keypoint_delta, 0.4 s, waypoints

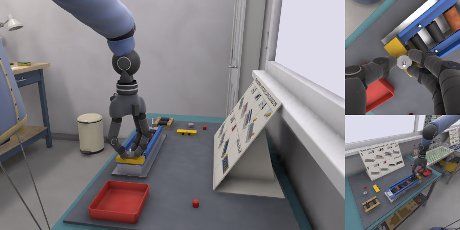R -126 351 755, 0 100 0, 77 0 63, 17, tips 0 -21 177, 15 19 179, -15 19 179. Base. Camera 442, 0 30 95, 100 -1 0

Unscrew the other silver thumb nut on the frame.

R502500499527501504475501496t500513496i500491496m500491496 B500500500
